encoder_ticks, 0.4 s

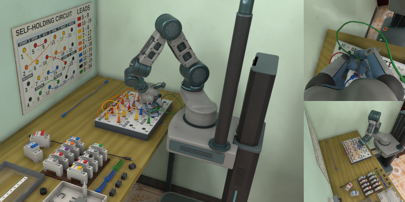R joints 59 -98 27 130 29 62 -41, 303 -137 46, -36 -59 -73, 37 62 -69, 0, tips 0 28 121, 10 0 156, 0 42 157, -11 0 157. Torso joints 587. Base. Camera -162 1314 870, 29 -83 -47, -93 -36 6
2717,931,2355,3524,2377,2752,1587,0,0,28,121,10,0,156,0,42,157,-11,0,157,587,0,0,2048

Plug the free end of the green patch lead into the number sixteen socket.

2738,907,2357,3489,2375,2767,1586,0,0,28,121,-5,0,147,0,43,157,3,0,149,586,0,0,2048
